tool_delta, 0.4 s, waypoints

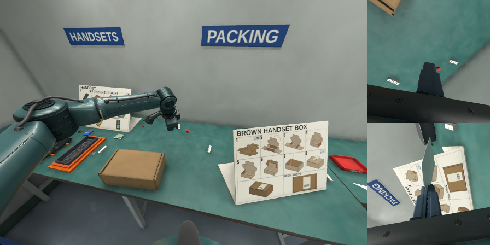R 619 391 141, -19 20 96, -9 97 -22, 0. L -61 368 486, 1 92 38, -31 -36 88, 0. Base. Camera 549, 0 57 82, 100 0 0

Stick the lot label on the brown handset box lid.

R500500500500500500499 L500500500 B460568485
